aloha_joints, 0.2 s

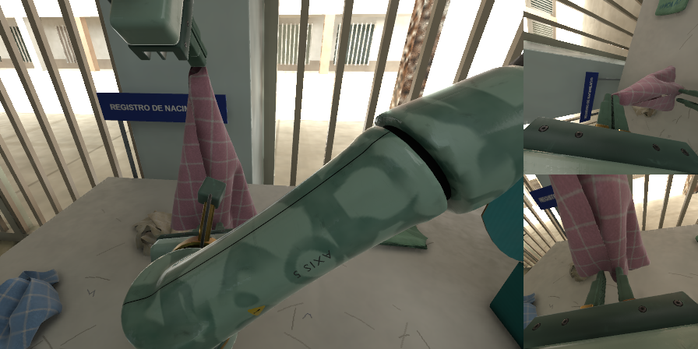R joints 139 -10 -114 111 -161 93 96, 529 118 177, 89 20 -41, 22 -98 0, 19. L joints 142 31 -77 103 116 -119 19, 564 120 436, 82 -1 -58, -58 0 -82, 2. Torso joints 187. Base. Head 5 28. Camera 228 8 447, 88 8 -47, 9 -100 0
[2.485, 0.544, -1.344, 1.797, 2.019, -2.070, 0.331, 0.01, 2.424, -0.167, -1.984, 1.929, -2.810, 1.627, 1.673, 0.17, 0.187, 0.000, 0.000, 0.000, 0.086, 0.489]

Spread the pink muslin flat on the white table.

[2.485, 0.544, -1.344, 1.798, 2.018, -2.069, 0.332, 0.00, 2.422, -0.168, -1.984, 1.920, -2.807, 1.623, 1.668, 0.14, 0.187, 0.000, 0.000, 0.000, 0.086, 0.490]
